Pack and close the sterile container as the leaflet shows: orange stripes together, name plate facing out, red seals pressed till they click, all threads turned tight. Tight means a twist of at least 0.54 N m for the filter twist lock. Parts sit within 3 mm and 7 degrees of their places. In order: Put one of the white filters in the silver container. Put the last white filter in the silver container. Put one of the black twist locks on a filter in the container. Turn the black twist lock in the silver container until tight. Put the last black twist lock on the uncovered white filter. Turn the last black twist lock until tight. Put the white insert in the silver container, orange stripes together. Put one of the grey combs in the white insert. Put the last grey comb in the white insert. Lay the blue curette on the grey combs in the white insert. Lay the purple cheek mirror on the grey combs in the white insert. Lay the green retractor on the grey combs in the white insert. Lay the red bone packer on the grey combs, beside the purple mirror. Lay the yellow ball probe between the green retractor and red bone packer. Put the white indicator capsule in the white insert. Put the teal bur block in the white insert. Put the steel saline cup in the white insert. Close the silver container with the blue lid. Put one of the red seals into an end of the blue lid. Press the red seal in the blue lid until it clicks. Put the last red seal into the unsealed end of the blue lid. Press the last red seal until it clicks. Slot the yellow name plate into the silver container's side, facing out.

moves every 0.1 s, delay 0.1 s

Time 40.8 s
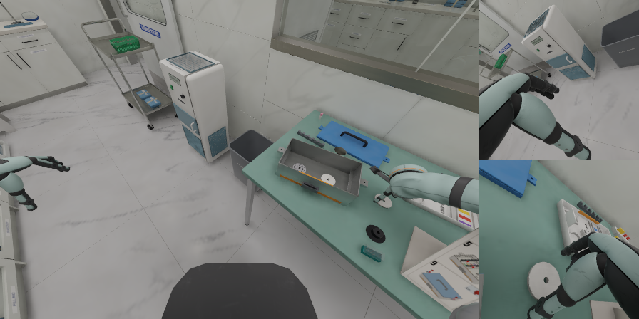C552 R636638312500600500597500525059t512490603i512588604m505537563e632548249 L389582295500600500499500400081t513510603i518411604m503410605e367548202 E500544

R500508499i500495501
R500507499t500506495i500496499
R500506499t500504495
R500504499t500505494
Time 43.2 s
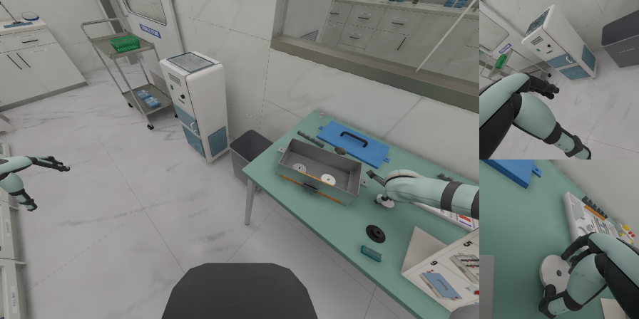C552 R636642312500600500597500525029t513513591i513572595m505537554e631552250 L389582295500600500499500400081t513510603i518411604m503410605e367548202 E500544

hold
hold
R500499499
R500497499
R500487499
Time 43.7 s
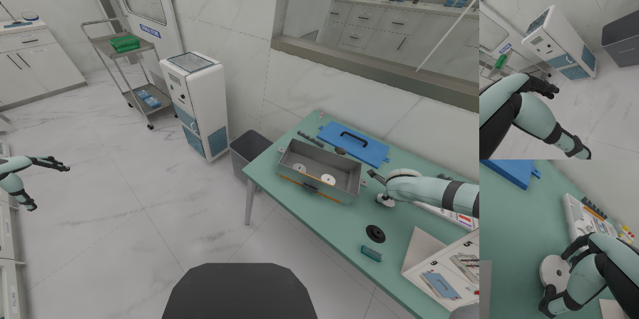C552 R636642312500600500597500525030t513513591i513573595m505538553e631551250 L389582295500600500499500400081t513510603i518411604m503410605e367548202 E500544

R500474499
R500462499
R499455499
R493454503500498500500
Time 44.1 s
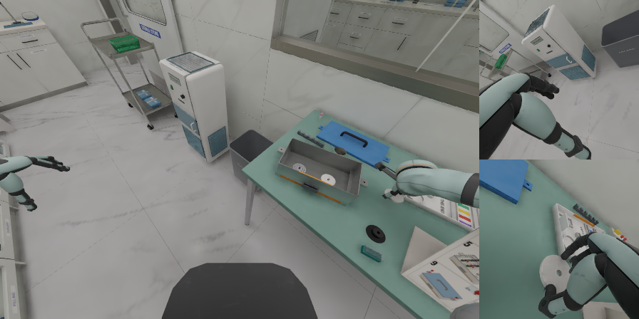C552 R636629312500600500597500525030t513513591i513573595m505538553e632545247 L389582295500600500499500400081t513510603i518411604m503410605e367548202 E500544

R485458507500495500500
R473470513500492500500
R464482519500489500500
R459490522500487500500
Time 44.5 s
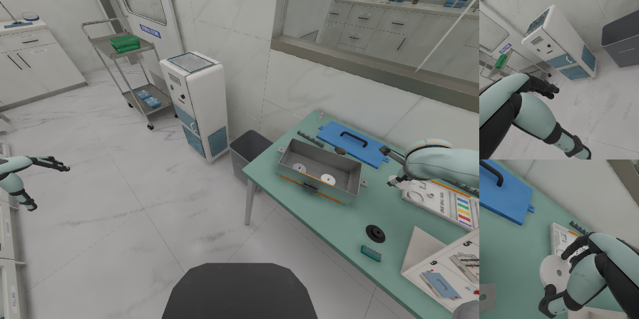C552 R627614317500600500594500535030t513513591i513573595m505538553e632538245 L389582295500600500499500400081t513510603i518411604m503410605e367548202 E500544

R457495521500487500500
R458498521500487501500e494512524
R458498521500486501500
R457498521500486500500t502507498i500492499
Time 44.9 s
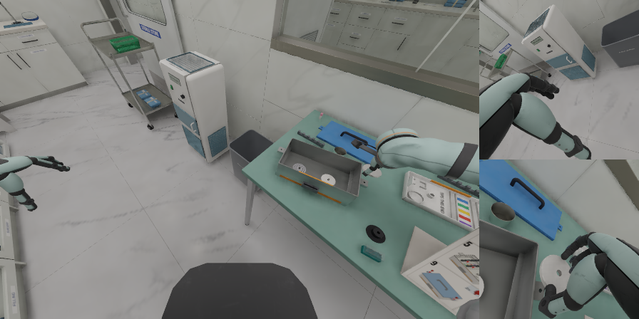C552 R609612327500600500585500553030t513513591i513573595m505538553e630543254 L389582295500600500499500400081t513510603i518411604m503410605e367548202 E500544

R457499521501487500500
R457499521501487500500
R458499521500487501500
R458499521500487501500
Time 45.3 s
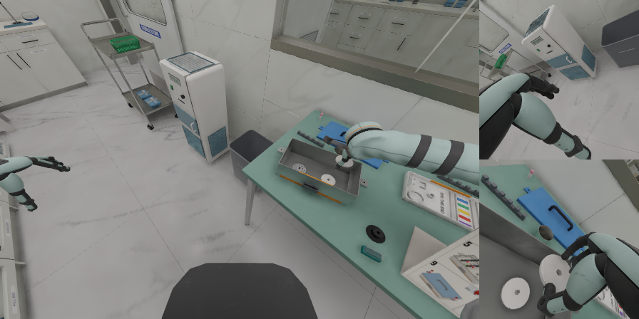C552 R590612337500600500572500569029t515513591i512573595m505538553e625550267 L389582295500600500499500400081t513510603i518411604m503410605e367548202 E500544

R458500521501487500500
R459505520501487500500
R462509519501488501500
R473513513500491501500t499506499
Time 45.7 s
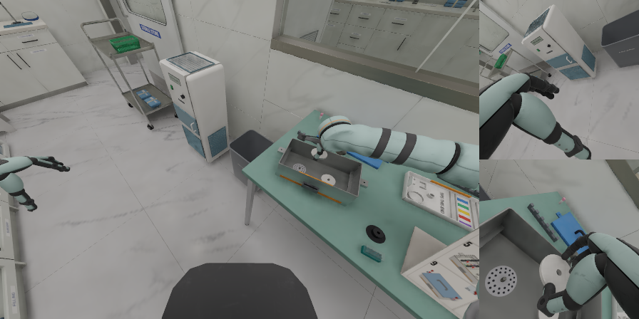C552 R571614347500600500557500582029t515513591i512573595m505538553e616557279 L389582295500600500499500400081t513510603i518411604m503410605e367548202 E500544

R486515506500495500500
R495509502501498500500
hold
R501499499
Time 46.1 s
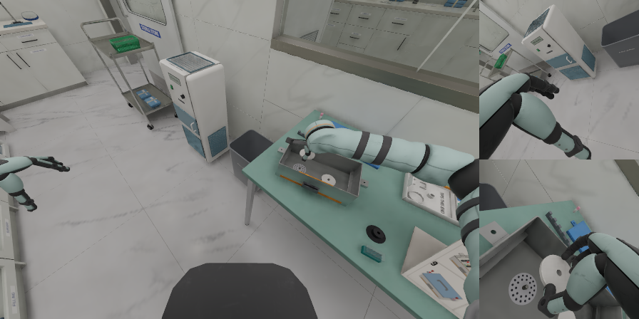C552 R565619350500600500551500586030t514513591i512573595m505538553e611562283 L389582295500600500499500400081t513510603i518411604m503410605e367548202 E500544

hold
R500500499501500501500
R499505497504500501500
R499511496506500502500
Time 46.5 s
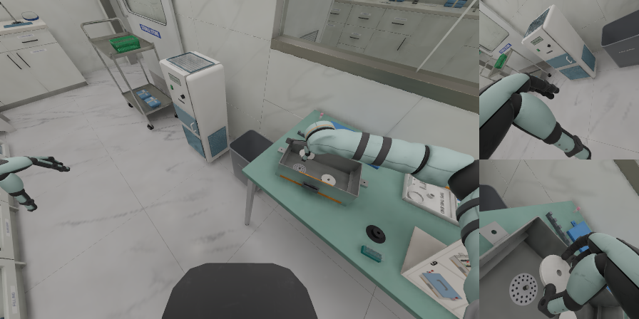C552 R565620350499600501551499586030t514513591i512573595m505538553e611562283 L390582295500600500499500400081t513510603i518411604m503410605e367548202 E500544

R500518497504500501500e500510496
R501523498502500500500e496511499
R500525498e495513500
R500525499
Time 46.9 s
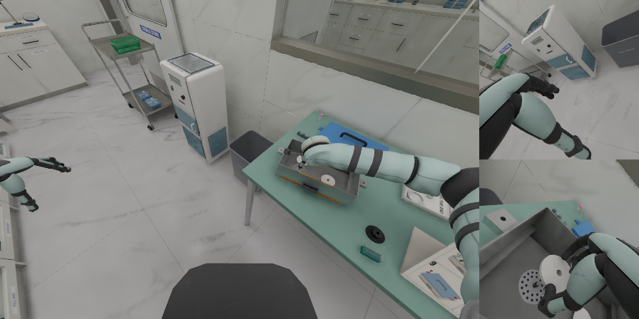C552 R564630350499600506551495586030t514513591i512573595m505538553e611567282 L389582295500600500499500400081t513510603i518411604m503410605e367548202 E500544

R500522499
R501517500
R501512499
R500508498
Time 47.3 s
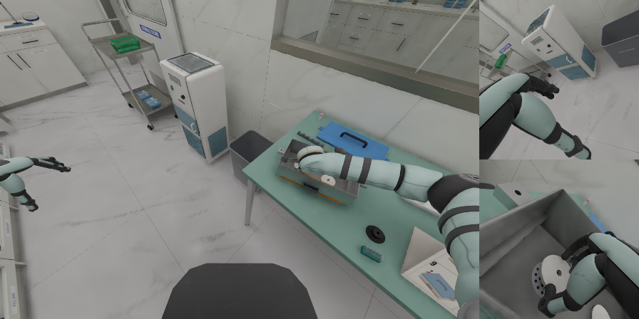C552 R564639349499600506551495586030t514513591i512573595m505538553e609573281 L389582295500600500499500400081t513510603i518411604m503410605e367548202 E500544

R500503499
R501501499
hold
hold
R501503499t500510499i502488498
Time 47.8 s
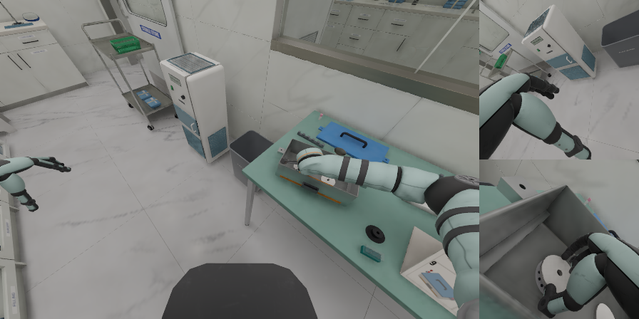C552 R564640350499600507551495586030t514513590i512573595m505538553e609574282 L390582295500600500499500400081t513510603i518411604m503410605e367548202 E500544

R501505499t500511498i502486497
R501506499t500512498
R502506499
R502506499
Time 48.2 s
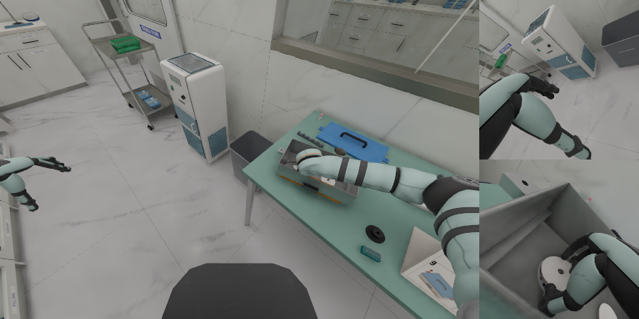C552 R564642350499600507551495586029t514514590i513572595m505538553e608575282 L390582295500600500499500400081t513510603i518411604m503410605e367548202 E500544

R501508499
R502509499
R502511499
R502512499
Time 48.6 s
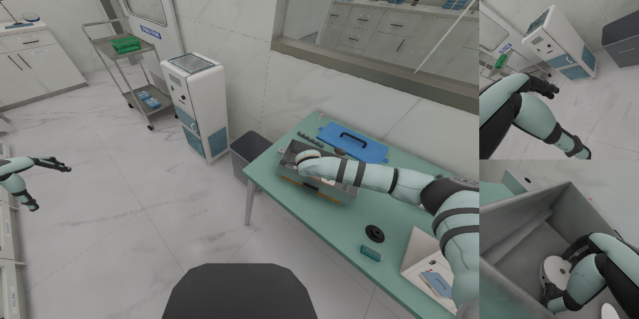C552 R564643350499600508551494586028t514514590i512572594m505538553e608576282 L390582296500600500499500400081t513510603i518411604m503410605e367548203 E500544

R502511499
R501510498
Rt501504499i501491501
Rt500499500i500496502m500500501
